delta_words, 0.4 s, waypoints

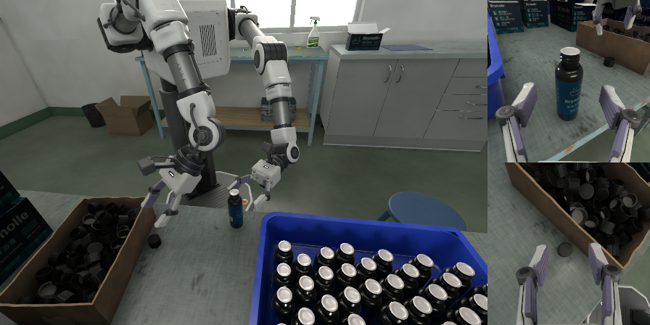R -216 373 357, -61 74 -27, -66 -28 70, 50. L -17 415 440, -63 14 -76, -77 0 64, 77. Camera 489, -2 56 83, 100 4 0

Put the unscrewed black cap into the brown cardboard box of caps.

R right 22 down 30 away 5 tipnear 15 cw 35 tipright 6 L right 39 up 34 away 46 tipaway 0 open 19
